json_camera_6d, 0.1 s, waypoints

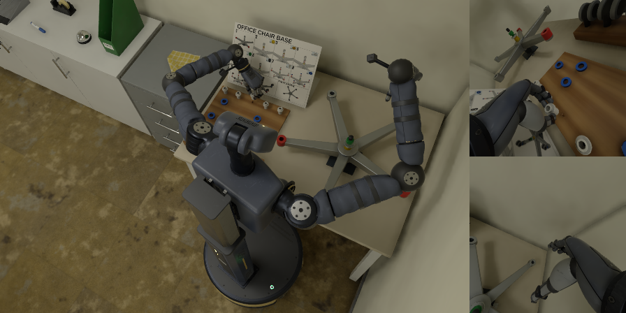R 563 -241 1335, 11 46 88, 65 -71 29, 96, tips 15 -12 123, 21 106 124, 4 106 125, -13 107 122, -28 104 102. L 86 -292 1804, 11 46 88, -71 -58 39, 19, tips 15 -30 124, 24 -65 125, 6 -64 124, -10 -40 60, -21 -40 54. Base. Camera 2300, -11 -46 -88
{"right": {"position": [0.563, -0.241, 1.335], "rotation": [-0.755, -0.538, 0.374, 0.647, -0.705, 0.291], "gripper": 0.096, "thumb": [0.015, -0.012, 0.123], "index": [0.021, 0.106, 0.124], "middle": [0.004, 0.106, 0.125], "ring": [-0.013, 0.107, 0.122], "little": [-0.028, 0.104, 0.102]}, "left": {"position": [0.086, -0.292, 1.804], "rotation": [-0.695, 0.667, -0.267, -0.711, -0.583, 0.394], "gripper": 0.019, "thumb": [0.015, -0.030, 0.124], "index": [0.024, -0.065, 0.125], "middle": [0.006, -0.064, 0.124], "ring": [-0.010, -0.040, 0.060], "little": [-0.021, -0.040, 0.054]}, "base": [0.000, 0.000, 0.000]}

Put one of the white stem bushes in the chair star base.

{"right": {"position": [0.564, -0.241, 1.336], "rotation": [-0.755, -0.539, 0.373, 0.646, -0.705, 0.291], "gripper": 0.096, "thumb": [0.015, -0.012, 0.123], "index": [0.021, 0.106, 0.124], "middle": [0.004, 0.106, 0.125], "ring": [-0.013, 0.107, 0.122], "little": [-0.028, 0.104, 0.102]}, "left": {"position": [0.107, -0.297, 1.787], "rotation": [-0.717, 0.648, -0.258, -0.689, -0.605, 0.399], "gripper": 0.005, "thumb": [0.016, -0.045, 0.119], "index": [0.023, -0.056, 0.122], "middle": [0.006, -0.056, 0.121], "ring": [-0.010, -0.040, 0.059], "little": [-0.021, -0.040, 0.053]}, "base": [0.000, 0.000, -0.001]}
